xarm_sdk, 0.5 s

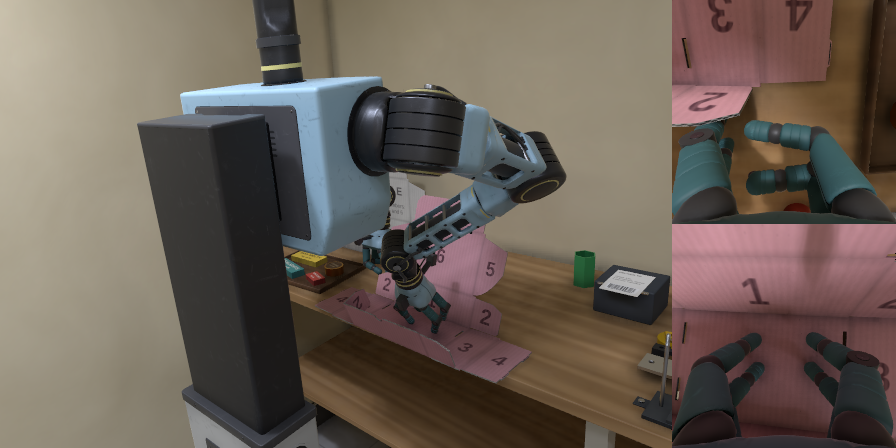R 378 2 828, 46 6 -89, 1 -100 -6, 45, tips 19 -31 131, 19 31 131, -19 31 131, -19 -31 131. L 497 242 827, -15 0 -99, 7 100 -1, 26, tips 19 -24 104, 19 -66 131, -19 -66 131, -19 -22 85. Base. Camera -489 -631 1410, 66 68 -31, 69 -72 -10
right.set_servo_cartesian([378.3, 2.3, 828.0, -176.0, -27.2, -1.1])
right.set_gripper_position(345)
right.move_thumb(18.6, -30.9, 131.4)
right.move_index(18.6, 30.7, 131.2)
right.move_middle(-18.6, 31.0, 130.7)
right.move_ring(-18.6, -30.7, 131.0)
left.set_servo_cartesian([497.4, 242.1, 827.3, -179.6, -8.9, 175.9])
left.set_gripper_position(197)
left.move_thumb(18.7, -24.3, 103.8)
left.move_index(18.6, -66.4, 131.0)
left.move_middle(-18.6, -66.3, 131.0)
left.move_ring(-18.6, -21.5, 84.9)
base.move(0.0, 0.0, 0.0)

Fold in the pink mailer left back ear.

right.set_servo_cartesian([382.1, 0.8, 815.9, -174.0, -27.8, -2.2])
right.set_gripper_position(348)
right.move_thumb(18.6, -30.6, 131.5)
right.move_index(18.6, 31.5, 131.5)
right.move_middle(-18.6, 37.6, 133.9)
right.move_ring(-18.6, -31.1, 131.1)
left.set_servo_cartesian([467.2, 249.0, 820.8, -174.8, -6.9, 176.3])
left.set_gripper_position(195)
left.move_thumb(18.7, -24.4, 103.6)
left.move_index(18.6, -66.8, 131.3)
left.move_ring(-18.6, -21.6, 84.6)
base.move(0.1, -0.1, 0.0)
